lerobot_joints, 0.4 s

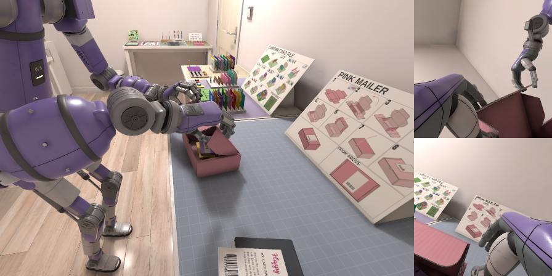R joints 46 48 -28 106 51 -34 17, 573 -171 952, 35 39 -85, 85 25 46, 35, tips 15 22 124, 21 72 125, 4 72 125, -13 73 121. L joints 22 24 -26 103 -9 16 24, 505 39 931, 79 -49 -37, -24 31 -92, 47, tips 15 -15 124, 21 -77 126, 4 -78 126, -13 -79 122. Torso joints 456. Base. Camera 551 -580 1214, 1 83 -56, 100 1 3
{"right_j1.pos": 46.0, "right_j2.pos": 47.9, "right_j3.pos": -28.5, "right_j4.pos": 105.9, "right_j5.pos": 51.4, "right_j6.pos": -34.5, "right_j7.pos": 17.3, "right_grip.pos": 37, "right_thumb_x.pos": 14.8, "right_thumb_y.pos": 21.9, "right_thumb_z.pos": 124.4, "right_index_x.pos": 21.1, "right_index_y.pos": 72.2, "right_index_z.pos": 125.4, "right_middle_x.pos": 3.8, "right_middle_y.pos": 72.1, "right_middle_z.pos": 125.1, "right_ring_x.pos": -12.6, "right_ring_y.pos": 72.7, "right_ring_z.pos": 121.4, "left_j1.pos": 22.0, "left_j2.pos": 23.9, "left_j3.pos": -25.7, "left_j4.pos": 103.1, "left_j5.pos": -9.5, "left_j6.pos": 16.0, "left_j7.pos": 23.9, "left_grip.pos": 49, "left_thumb_x.pos": 14.9, "left_thumb_y.pos": -15.1, "left_thumb_z.pos": 124.0, "left_index_x.pos": 21.0, "left_index_y.pos": -77.5, "left_index_z.pos": 125.6, "left_middle_x.pos": 3.8, "left_middle_y.pos": -77.7, "left_middle_z.pos": 125.6, "left_ring_x.pos": -12.6, "left_ring_y.pos": -79.0, "left_ring_z.pos": 121.6, "t1.pos": 455.9, "forward.pos": 0.0, "left.pos": 0.0, "turn_left.pos": 0.0}

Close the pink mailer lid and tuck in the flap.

{"right_j1.pos": 51.3, "right_j2.pos": 42.1, "right_j3.pos": -30.7, "right_j4.pos": 117.7, "right_j5.pos": 35.6, "right_j6.pos": -53.4, "right_j7.pos": 30.4, "right_grip.pos": 37, "right_thumb_x.pos": 15.1, "right_thumb_y.pos": 22.3, "right_thumb_z.pos": 124.1, "right_index_x.pos": 21.1, "right_index_y.pos": 72.2, "right_index_z.pos": 125.4, "right_middle_x.pos": 3.8, "right_middle_y.pos": 72.2, "right_middle_z.pos": 125.0, "right_ring_x.pos": -12.6, "right_ring_y.pos": 72.7, "right_ring_z.pos": 121.4, "left_j1.pos": 22.1, "left_j2.pos": 24.1, "left_j3.pos": -25.8, "left_j4.pos": 103.2, "left_j5.pos": -9.5, "left_j6.pos": 15.7, "left_j7.pos": 24.0, "left_grip.pos": 46, "left_thumb_x.pos": 15.1, "left_thumb_y.pos": -15.6, "left_thumb_z.pos": 124.2, "left_index_x.pos": 20.0, "left_index_y.pos": -77.4, "left_index_z.pos": 125.9, "left_middle_x.pos": 4.4, "left_middle_y.pos": -74.6, "left_middle_z.pos": 125.2, "left_ring_x.pos": -12.5, "left_ring_y.pos": -79.1, "left_ring_z.pos": 121.4, "t1.pos": 455.1, "forward.pos": -0.1, "left.pos": 0.0, "turn_left.pos": 0.0}
